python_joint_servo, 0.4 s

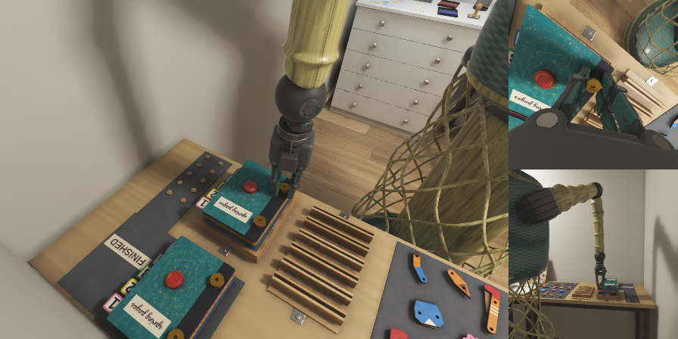R joints 119 -11 5 117 22 -2 118, 588 -116 900, 0 0 -100, -79 61 -1, 22. Torso joints 845. Base. Camera 834 220 1375, -31 -62 -72, -91 42 3
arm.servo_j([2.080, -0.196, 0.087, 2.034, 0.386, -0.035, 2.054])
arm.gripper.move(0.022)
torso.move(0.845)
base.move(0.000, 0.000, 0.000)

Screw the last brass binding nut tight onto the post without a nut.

arm.servo_j([2.078, -0.207, 0.079, 2.030, 0.549, -0.042, 2.200])
arm.gripper.move(0.012)
